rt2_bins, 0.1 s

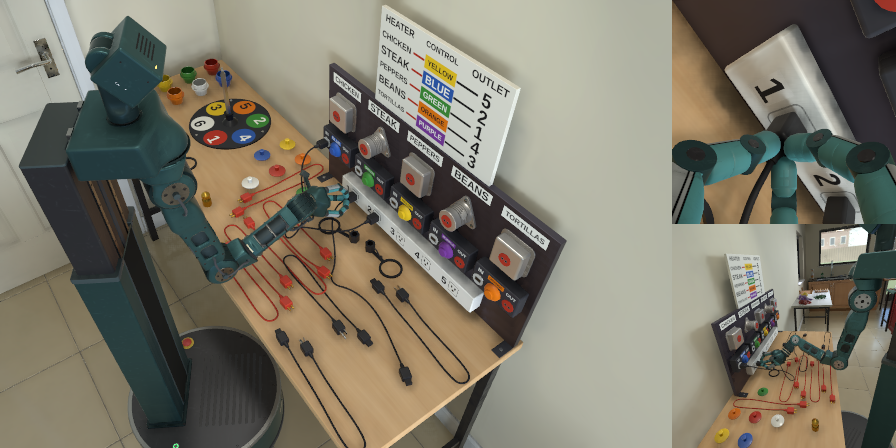R 501 279 83, 78 47 -40, 62 -64 45, 6, tips 0 -12 151, 8 5 150, -11 6 150. Base. Camera 362 -954 1308, 6 68 -73, 100 -8 1

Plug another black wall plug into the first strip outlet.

0 127 128 128 128 128 128 255 128 128 128 128 128 128 128 128 128 128 128 128
